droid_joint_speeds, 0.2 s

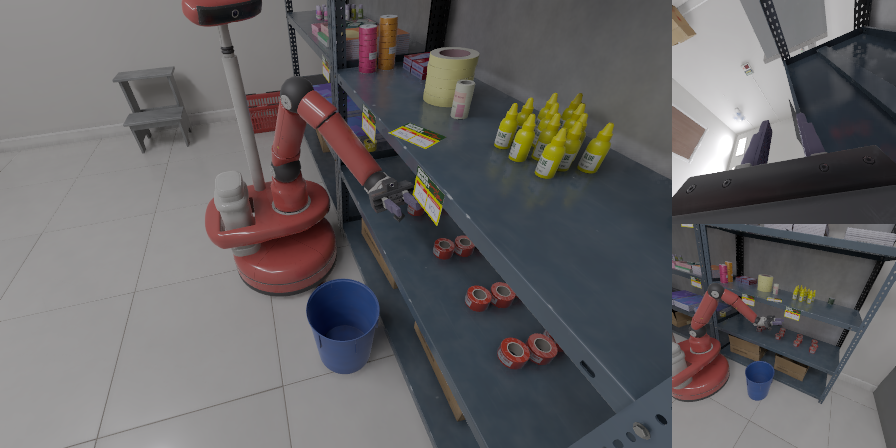R joints 76 23 22 114 32 -76 -22, 292 -584 691, -3 -95 32, 99 2 15, 36. Torso joints 69. Camera -3 -1126 1172, 17 73 -66, 97 -26 -4

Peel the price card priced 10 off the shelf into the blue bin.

[-0.09, 0.15, -0.18, -0.29, -0.32, -0.11, -0.35, 0.68, 0.000]
